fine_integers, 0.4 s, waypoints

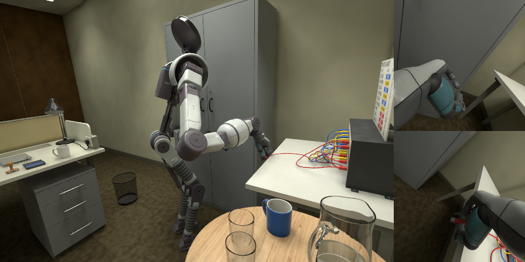R 442 -415 760, 3 -42 -91, 87 46 -19, 0, tips 24 43 133, 27 72 135, 9 54 85. L 345 -118 756, 68 -54 -49, -61 -79 1, 5, tips 24 -40 133, 26 -77 135, 8 -54 93. Base. Camera -305 -1346 1251, 30 92 -24, 94 -33 -7
44187,-41541,76044,14271,24701,-5236,2,2397,4278,13276,2685,7229,13474,880,5411,8518,34538,-11838,75593,23283,-7939,13520,509,2407,-4007,13320,2637,-7700,13502,845,-5413,9258,0,0,0

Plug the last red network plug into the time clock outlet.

44230,-41540,77075,14795,24555,-5001,0,2684,6141,12320,3094,5515,12511,874,5415,7922,34532,-11817,75573,23283,-7939,13519,513,2361,-4018,13333,2558,-7700,13582,842,-5442,9214,3,-6,-2
